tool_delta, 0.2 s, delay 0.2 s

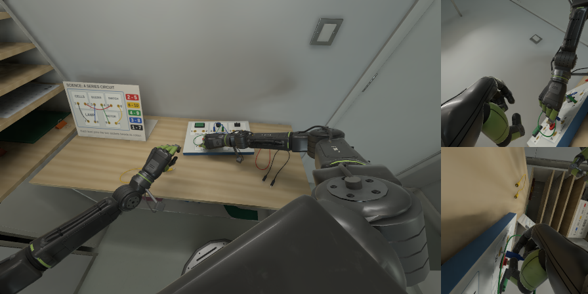R -68 585 530, -37 53 76, -91 -4 -42, 1, tips 17 34 106, 19 56 108, 7 45 65, -10 42 57, -22 41 52. L -170 470 359, 34 50 80, -41 84 -35, 10, tips 18 -29 106, 18 -65 107, 7 -43 74, -10 -40 67, -21 -39 60. Base. Head -29 50. Camera 641, 0 77 64, 100 0 0

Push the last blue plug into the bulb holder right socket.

R504499496500500500499t501504498i501496498m500500500r500500499l500500500 L500500500500500500501t500501500i500500500m500500500l500500500 E500500
